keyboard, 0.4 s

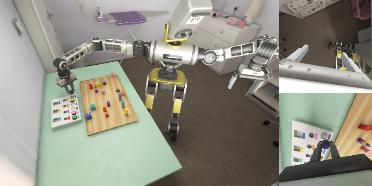R -451 683 768, 0 100 0, 60 0 80, 27. L 550 484 596, 0 100 0, -98 0 19, 110. Base. Camera 781, 2 67 74, 100 -3 0

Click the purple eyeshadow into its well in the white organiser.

R> a9 f34 w5 x27
